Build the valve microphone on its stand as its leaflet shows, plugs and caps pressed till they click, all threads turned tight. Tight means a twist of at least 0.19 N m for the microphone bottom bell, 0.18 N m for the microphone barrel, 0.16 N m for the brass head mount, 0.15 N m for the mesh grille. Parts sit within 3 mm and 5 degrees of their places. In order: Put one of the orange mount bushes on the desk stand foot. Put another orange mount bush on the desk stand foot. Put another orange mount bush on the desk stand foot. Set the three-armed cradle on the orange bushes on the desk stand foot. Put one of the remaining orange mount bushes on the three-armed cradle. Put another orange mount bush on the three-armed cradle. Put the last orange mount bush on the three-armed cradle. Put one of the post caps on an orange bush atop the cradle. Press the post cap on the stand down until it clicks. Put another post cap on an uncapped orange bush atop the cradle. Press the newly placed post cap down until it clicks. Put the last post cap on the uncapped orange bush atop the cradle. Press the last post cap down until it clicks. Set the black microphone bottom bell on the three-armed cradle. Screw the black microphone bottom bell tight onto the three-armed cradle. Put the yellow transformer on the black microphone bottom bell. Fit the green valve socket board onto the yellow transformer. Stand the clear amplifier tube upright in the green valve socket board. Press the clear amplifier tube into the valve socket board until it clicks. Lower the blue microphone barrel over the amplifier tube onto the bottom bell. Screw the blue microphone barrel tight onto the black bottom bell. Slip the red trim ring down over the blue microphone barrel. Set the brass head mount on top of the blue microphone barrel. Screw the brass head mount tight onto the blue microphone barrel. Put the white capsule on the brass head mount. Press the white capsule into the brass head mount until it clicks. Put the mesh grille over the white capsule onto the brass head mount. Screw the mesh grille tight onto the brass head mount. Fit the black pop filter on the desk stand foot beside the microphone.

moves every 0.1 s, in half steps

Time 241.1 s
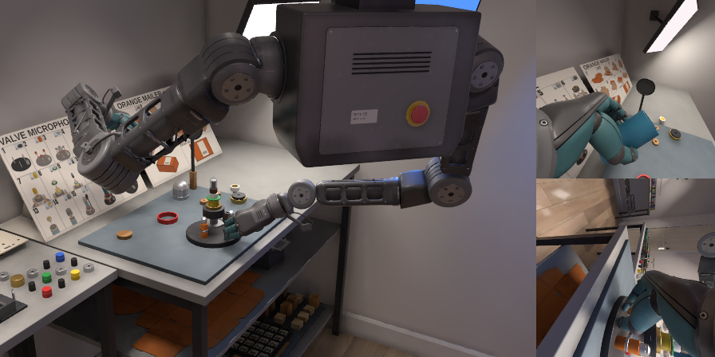C521 R481675596442562553432499427004t514533624i515561625m506544574r490540566e611626579 L417624637564576508513500401043t515483624i523425625m506425626r490458556e423602528

L561466460505494462500
L570486454505494462500
L571496455505494462500
L573504454507492463500
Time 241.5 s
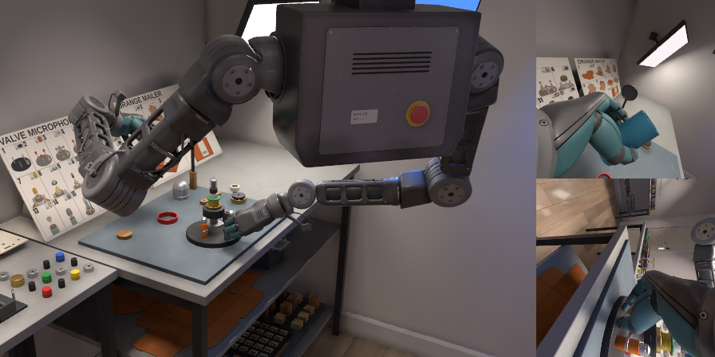C521 R481675596443562553432499427004t514533624i515561625m506544574r490540566e611626579 L431620628581557514517500402043t515483624i523425625m506425626r490458556e428609517

L574506452507492463500
L574506452507494463500
L575506453508494461500
L575506453508494461500e568534440
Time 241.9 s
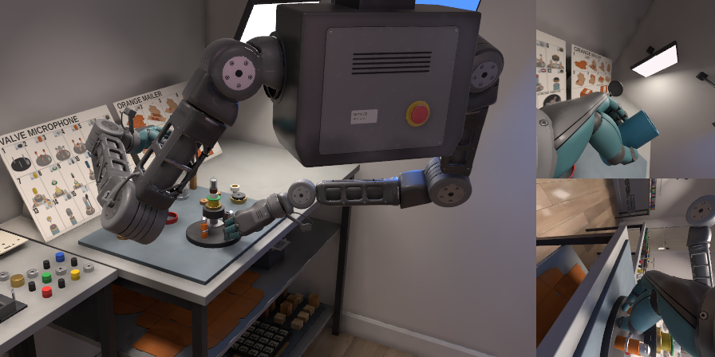C521 R481675596443562553432499427004t514533624i515561626m506544574r490540566e611626579 L446620619592533521523500403043t515483624i523425625m506425626r490458556e439617504

L575508453508494461500
L573508454508494464500
L573510456510494465500
L561512463508494471500
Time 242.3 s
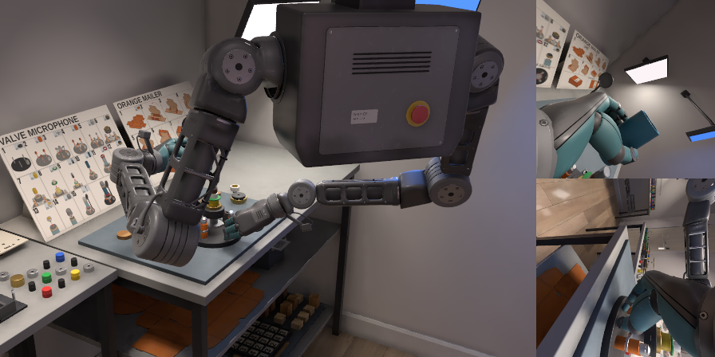C521 R481675596443562553432499427004t514533624i515561626m506544574r490540566e611625579 L461621610596508527527500404043t514483624i523425625m506425626r490458556e456623492

L544514473506496477500
L523510485504498488500
L510506493
hold
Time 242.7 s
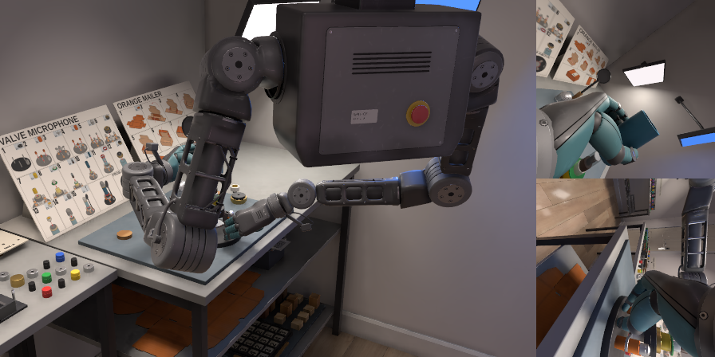C521 R481675596442562553432499427004t514533624i515561626m506544574r490540566e611625579 L466622608596500529529500404043t514483624i523425625m506425626r490458556e464625488

hold
hold
L501516498
L501534498501500498500
L503554500
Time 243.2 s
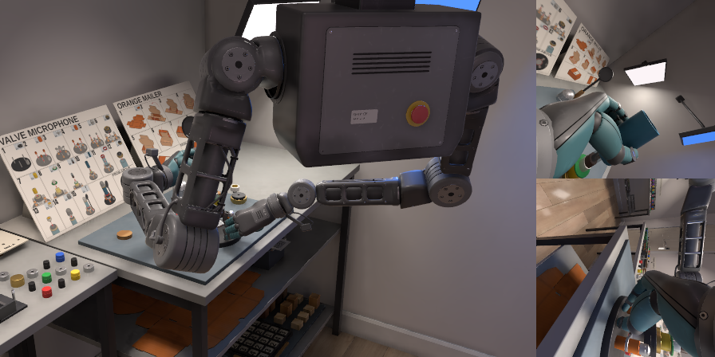C521 R481675596442562553432499427004t514533624i515561626m506544574r490540566e611625579 L466627607596499528528500404043t514483624i523425625m506425626r490458556e465625489

L503564500
L501560498
L501546498
L501526498
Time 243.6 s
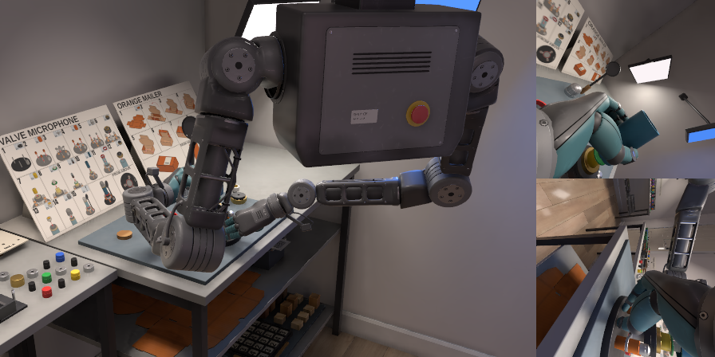C521 R481675596442562553432499427004t514533624i515561626m506544574r490540566e611625579 L466638608596499528528501404043t514483624i523425625m506425626r490458556e468626492

L501512498
hold
hold
hold
L501506498499500502500
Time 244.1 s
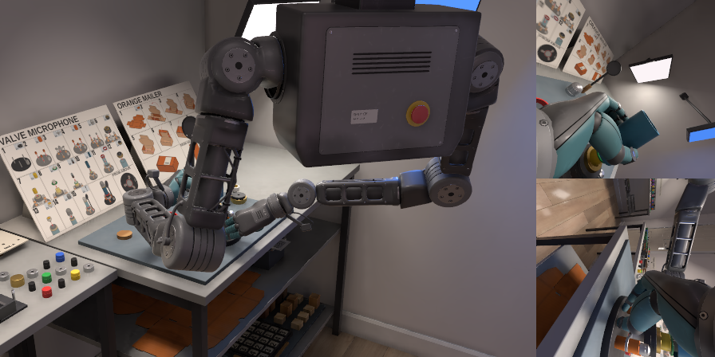C521 R481675596442562553432499427004t514533624i515561626m506544574r490540566e611625579 L466638607596499528528501404043t514483624i523425625m506425626r490458556e468626492

L501516498
L501524498
Ri502502500 L501526498
Rt506498500 L501518498
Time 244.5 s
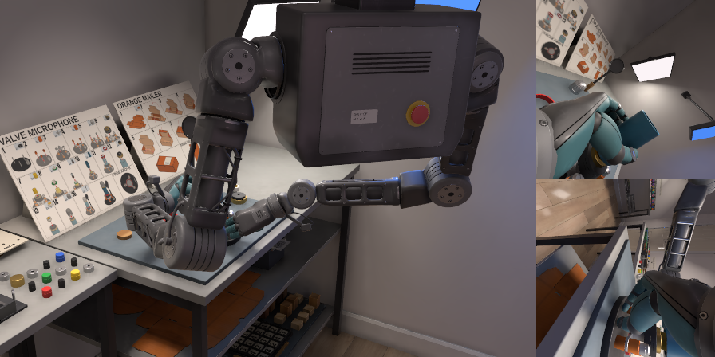C521 R481675596443562553432499427004t514533624i516561625m506544574r490540566e611625579 L466643607596500528528500404043t514483624i523425625m506425626r490458556e468627493

L501508498
Rt506498500i501501500
hold
Ri501501501
Ri501500501
Rt506499501
hold
L501502498
Rt506499501 L501506498
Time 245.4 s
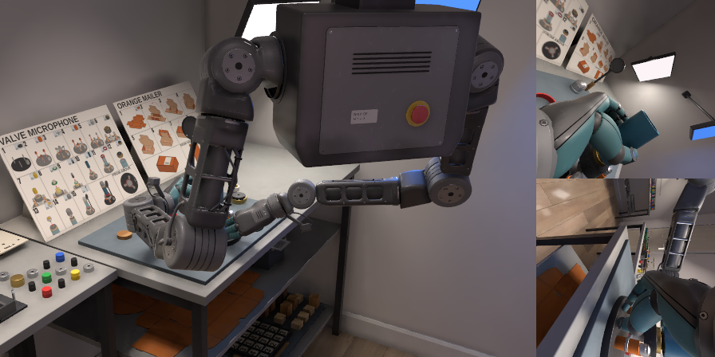C521 R480675596442562553432499427005t514533624i515561625m506544574r490540566e611625579 L466644607596500528528500404043t514483624i523425625m506425626r490458556e469627493

Ri501501501 L500512500
L500516500
L501516498
L501510498
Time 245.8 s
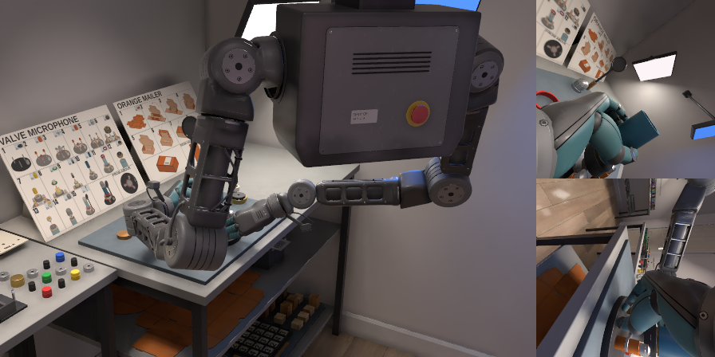C521 R480675596442562553432499427004t514533624i515560626m506544574r490540566e611625579 L466646607596500528528500404043t514483624i523425625m506425626r490458556e469627494

hold
hold
L501498498
L501494498
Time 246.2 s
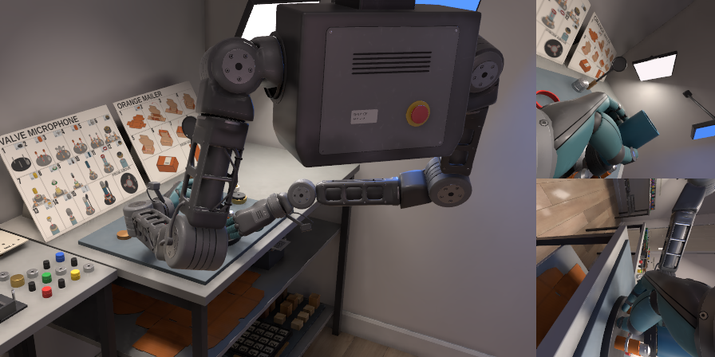C521 R480675596442562553432499427004t514533624i515560626m506544574r490540566e611625579 L466646608596500528528500404043t514483624i523425625m506425626r490458556e469627494

L501492498
L501492498
L501490498
Rt506499501 L501490498
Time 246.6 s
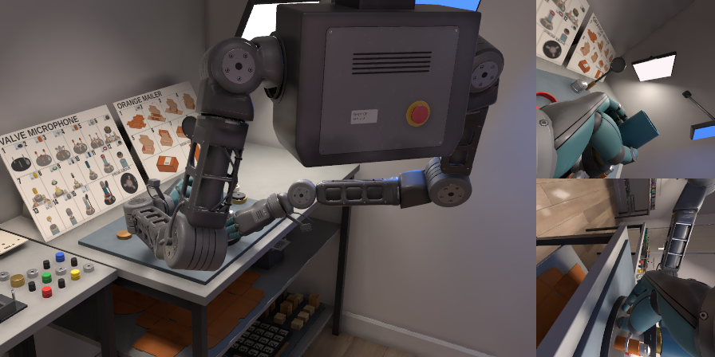C521 R480675596442562553432499427004t514533624i515560626m506544574r490540566e611625579 L466644608596500528528500404043t514483624i523425625m506425626r490458556e469627494

hold
hold
Ri501502500 L500498500
hold
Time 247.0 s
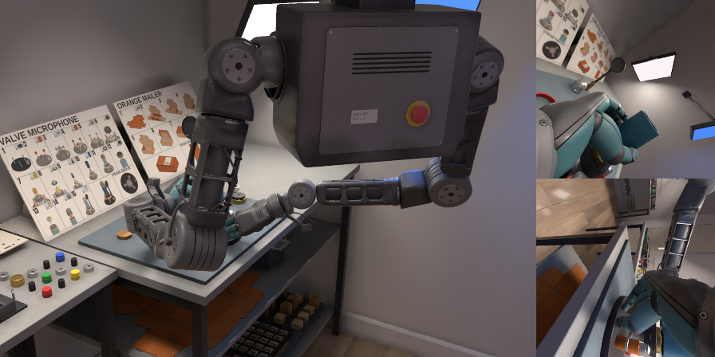C521 R481675596443562553432499427004t514534625i515561625m506544574r490540566e611626578 L466644608596500528528500404043t514483624i523425625m506425626r490458556e469627493

L501494498
Rt506498500 L501474498
L500446497
Ri501500501 L498414499
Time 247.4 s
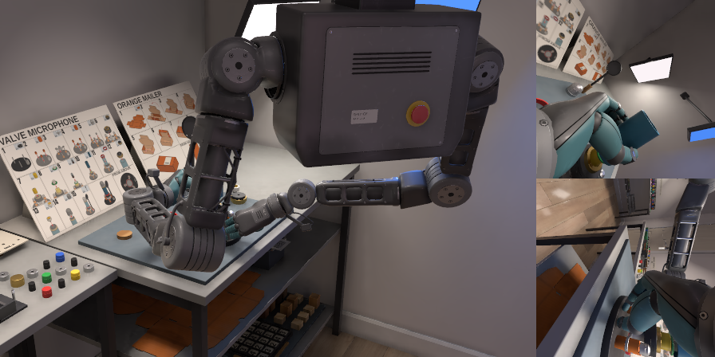C521 R481675596443562553431499427004t514533624i515561625m506544574r490540566e611626578 L466636608596500528528500404043t514483624i523425625m506425626r490458556e468626492

L501396498499502502500
L503404500500504507500
L502428501497508515500
L502460504495514524500
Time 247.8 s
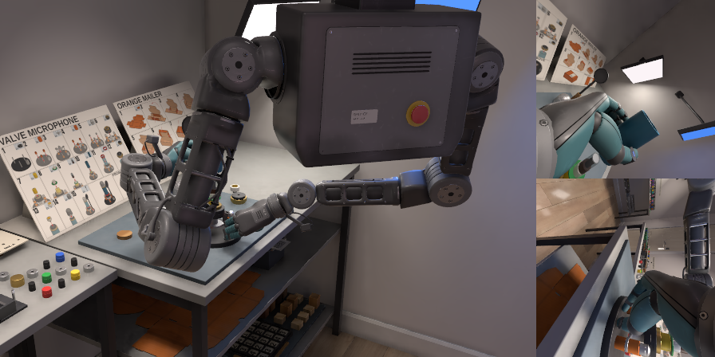C521 R480675596442562553432499427005t514532624i515560626m506544574r490540566e611625579 L466619608597508525525501403043t514483624i523425625m506425626r490458556e461624489

L503480507492518531500
L504492508493520534500
L504496508494520535500
Ri501502500 L507496507497520535500
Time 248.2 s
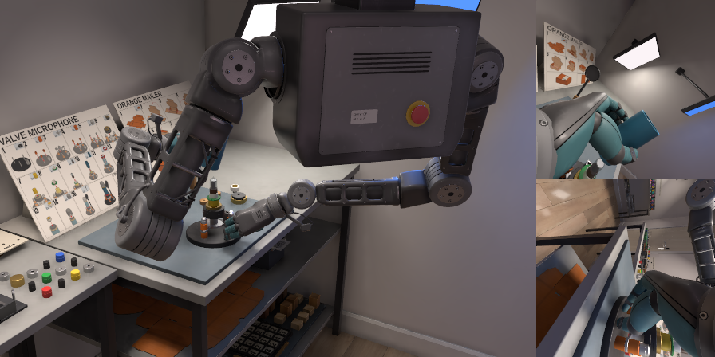C521 R480675596442562553432499427005t514532624i515560626m506544574r490540566e611625579 L467618609594532510511501401043t514483624i523425625m506425626r490458556e448620493

L507496507497520535500
L507496507499520536500
Ri501502501 L507496507500520537500
L509496509502520536500
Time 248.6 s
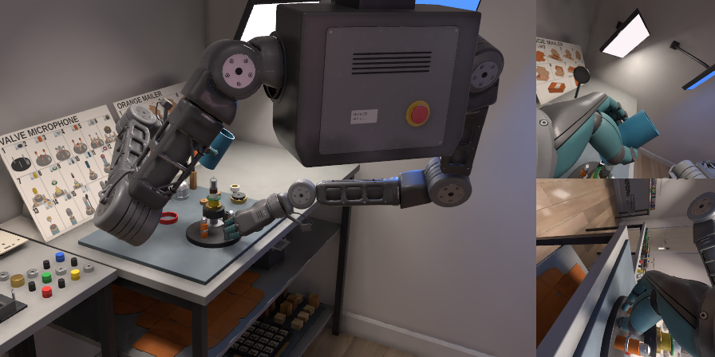C521 R480675596442562553432499427005t514533624i515561625m506544574r490540566e611625579 L468618610583555497496501400043t514483624i523425625m506425626r490458556e438615499

L510496507502520536500
L510496507504520535500
L508496506504520535500
L508498506507520535500
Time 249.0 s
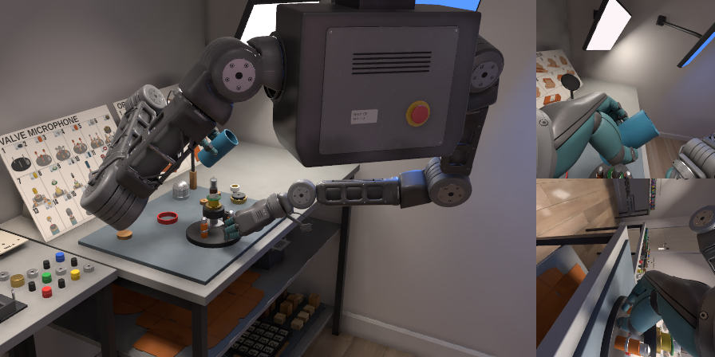C521 R480675596442562553432499427005t514533624i515561625m506544574r490540566e611625579 L469618612566574488482501402043t514483624i523425625m506425626r490458556e430610506

L508498506507520535500
L511498505509520536500
Rt507500501 L511496505510520534500
L511498505511520533500
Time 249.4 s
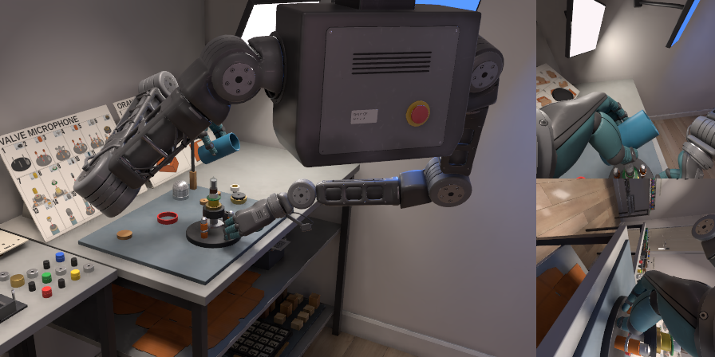C521 R481675596442562553432499427004t514533624i515561625m506544574r490540566e611625579 L470619613544589486468501405043t514483624i523425625m506425626r490458556e425606512

L512498504511520533500
L512498504514520532500
L510498503516520533500
L510500503517520532500
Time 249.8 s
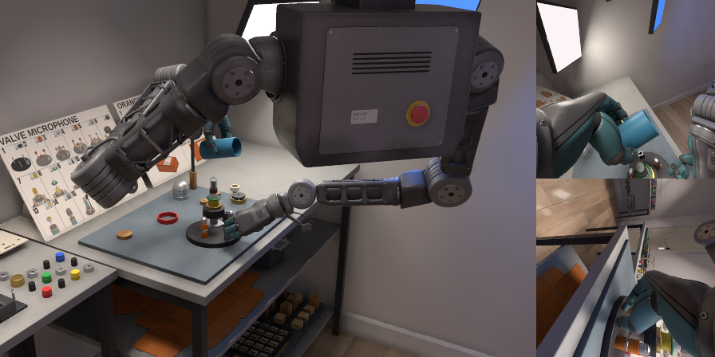C521 R481675596443562553432499427004t514534625i515561626m506544574r490540566e611626578 L471619614520598491455501411043t514483624i523425625m506425626r490458556e423604517

L510500503517520532500
L510502503518520530500
Rt507498500 L510502500519520528500
Ri502501500 L506502495521520530500
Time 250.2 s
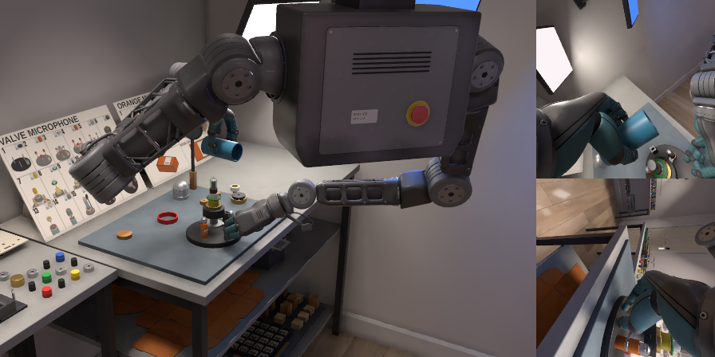C521 R481675596443562553432499427004t514533624i515561626m506544574r490540566e611626578 L472619615498600503442501418043t514483624i523425625m506425626r490458556e422602519

Rt506498500 L504502491522520528500
L504502488522520528500
L502504487523522526500
Ri501501501 L501502488524522525500
